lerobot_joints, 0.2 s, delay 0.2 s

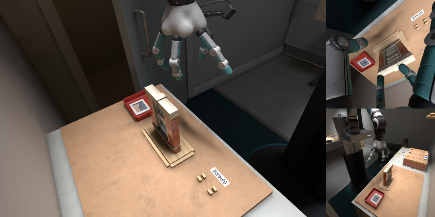R joints 10 28 105 0 48 -22, 574 -88 275, -1 0 -100, 98 21 -1, 85, tips 0 -52 146, 112 -36 130, 30 40 146, -30 40 147, -107 -35 134. Torso joints 860. Camera 747 347 551, -16 -72 -67, -94 31 -11
{"j1.pos": 9.8, "j2.pos": 27.8, "j3.pos": 104.7, "j4.pos": 0.0, "j5.pos": 48.2, "j6.pos": -22.1, "grip.pos": 54, "thumb_x.pos": 0.0, "thumb_y.pos": -51.9, "thumb_z.pos": 146.4, "index_x.pos": 111.9, "index_y.pos": -36.1, "index_z.pos": 129.6, "middle_x.pos": 29.6, "middle_y.pos": 40.2, "middle_z.pos": 146.3, "ring_x.pos": -29.6, "ring_y.pos": 40.3, "ring_z.pos": 146.6, "little_x.pos": -107.2, "little_y.pos": -35.1, "little_z.pos": 134.2, "t1.pos": 860.5}

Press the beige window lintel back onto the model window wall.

{"j1.pos": 11.6, "j2.pos": 22.2, "j3.pos": 111.9, "j4.pos": -0.2, "j5.pos": 47.0, "j6.pos": -23.7, "grip.pos": 55, "thumb_x.pos": 0.0, "thumb_y.pos": -51.3, "thumb_z.pos": 146.3, "index_x.pos": 112.5, "index_y.pos": -36.4, "index_z.pos": 128.9, "middle_x.pos": 30.5, "middle_y.pos": 41.2, "middle_z.pos": 146.3, "ring_x.pos": -30.3, "ring_y.pos": 41.4, "ring_z.pos": 146.6, "little_x.pos": -112.7, "little_y.pos": -36.6, "little_z.pos": 129.1, "t1.pos": 860.5}
